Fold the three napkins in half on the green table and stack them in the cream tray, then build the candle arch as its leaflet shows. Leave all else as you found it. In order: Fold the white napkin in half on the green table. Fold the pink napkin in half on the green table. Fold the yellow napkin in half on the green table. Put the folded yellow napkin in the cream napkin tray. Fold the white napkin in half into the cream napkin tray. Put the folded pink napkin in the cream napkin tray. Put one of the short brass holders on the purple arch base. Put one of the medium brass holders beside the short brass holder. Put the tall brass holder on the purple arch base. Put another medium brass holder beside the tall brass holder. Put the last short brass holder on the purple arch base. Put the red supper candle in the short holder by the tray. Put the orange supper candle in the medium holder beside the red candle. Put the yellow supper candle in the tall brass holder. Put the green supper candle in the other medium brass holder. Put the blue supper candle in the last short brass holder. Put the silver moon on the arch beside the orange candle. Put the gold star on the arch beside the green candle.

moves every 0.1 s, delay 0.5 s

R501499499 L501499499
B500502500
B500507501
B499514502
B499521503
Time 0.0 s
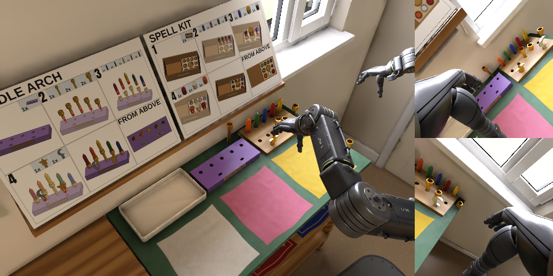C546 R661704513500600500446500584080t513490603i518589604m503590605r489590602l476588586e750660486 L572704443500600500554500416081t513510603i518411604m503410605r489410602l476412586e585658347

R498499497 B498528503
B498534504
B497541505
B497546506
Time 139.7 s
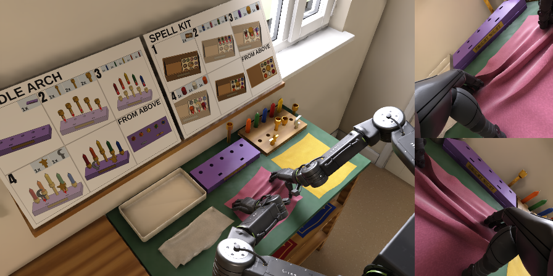C546 R575771443498600502435498576080t513492603i518589604m503590605r489589602l476588586e655695452 L542771413499600501565502424081t513509604i518412605m503410605r489410602l476412586e520698335

hold
Lt500499500
hold
Rm500491502 Lm501510502
Rt500502500
hold
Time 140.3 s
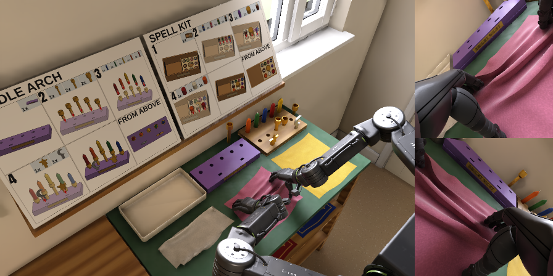C546 R575771443498600502435498576080t513492603i518589604m503590605r489589602l476588586e655695452 L542771413499600501565502424081t513509603i518412605m503411605r489410602l476412586e520698335

hold
Lt500499500m500510502
hold
Lt500498500m500509501
hold
Lt501498500
hold
R501500499 L501500498
R502498499 L502497498
R502495498 L502494498t500501500m501508501
R502493498499500499500t499508503i500493502m500497501r500498500l500498501 L502492499t499494502i500503501m500506500r500502500l500502501
R501492498499500499500t499514502i500486502m500504499r500492500l500494503 L502491499t499486502i500508501m500504499r500508500l500506503
R501491498t500515501i500484501m500507499r500489500l500492504 L502491498t499485501i500512500m500507499r500511500l500508504
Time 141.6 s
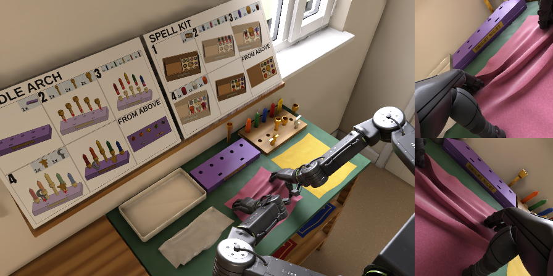C546 R575771443498600502435497576080t513492603i518589604m503590605r489589602l476588586e655695452 L542771413499600501565502424081t513507603i518412605m503411605r489410602l476412586e520698335

R501492498499500499500t500509500i500489500m500505499r500489500 L502492498m500511500r500511500
R502493497t500507499i500490499r500489500l501493503 L503493497499500499500t500492499i500505498m500512500r500511500l501506503
R503494497t500509499i500488500r500489500l501490502 L504493496t500492500i500506500m500512500r500511500l501510502
R504494496t500510500i500488500r500488500l500489501 L505494495t500490500i500511500m500512500r500511500l500510501
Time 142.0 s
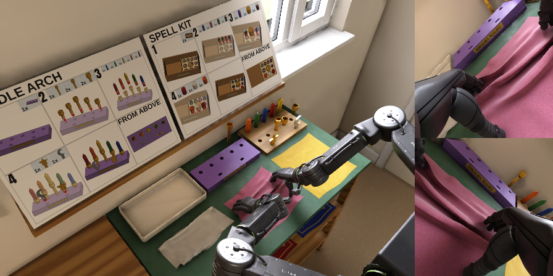C546 R576769443499600501435499576071t512500605i518582605m504585607r489586602l476585587e655694452 L542769413500600500565501424071t513501605i518416606m504420606r489414603l476415587e520697335

R504494495t500510500i500488500r500488500l500488500 L505494495t500491500i500512500m500512500r500512500l500511500
R504495495t500509500i500495500r500488500l500489500 L506495494t500491500i500511500m500505500r500512500l500507499
R505496494t500503500i500495500r500494500l500489500 L507496494t500497500i500512500m500506500l500509499
R506497494t500503500i500497500r500494500l500495500 L508497493t500497500i500505500r500506499l500509500
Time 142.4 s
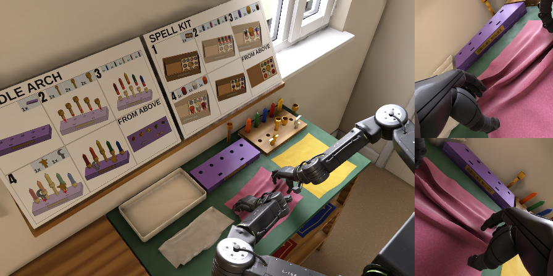C546 R576767442500600500435500576055t513511605i518568605m504589606r489573602l477577591e656693452 L543767412500600500565500424048t513489605i518426605m504432605r489427603l477422591e520696334

R506497493t501505498i500496499m500497500r500510500l500510500 L509498492i500503500m500501500r500504500l500505500
R507498492t502522492i499489496m500492501r500510500l500511500 L510499491t501489497i500505498m500503498l500504500
R507499491t500501500i500499500m500496500r500496499l500495499 L510500490t500498500i500503500m500501500r500501500l500502500e500497500
R507500491i500503501m500493499r500494499l500490499 L510500490t500495498i500504499m500502499e500498500
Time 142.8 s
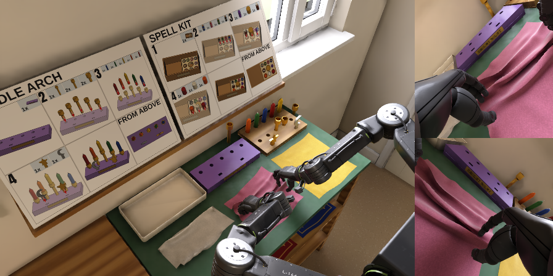C546 R577765441500600500435500576038t513523605i518556605m504590606r489558603l477561592e656692452 L544765411501600499565499424024t512478605i517440606m504443606r489442603l477436592e520695333

R507501491m500490499r500494500l500491500 L509501491t501488496i500507498m500504499
R507502492m500489500r500496500l500497500 L509501491t500502501i500499501m500499501
R506503492m500488500e499499500 L508502492i500497501m500498501e502499503
R505504493m500488500 L508503493e501497503
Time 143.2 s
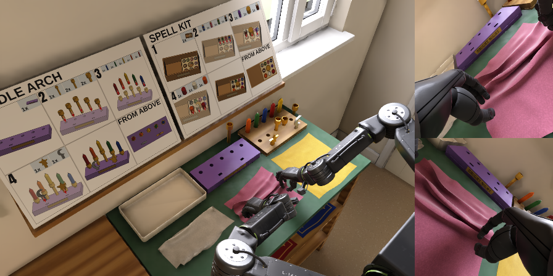C546 R579765438500600500435500576017t514536601i517548603m504584606r489563603l477564592e658691452 L548765408501600500565499424011t513472603i517448605m504448605r489446602l477444592e519695333

R505503494m500488500 L507503493e503494506
R505503494m500488500 L507503494e502493505
R505503494t500504499i500499500m500496500 L506504494
R505504495t502521492i500489496m500497498 L506504494
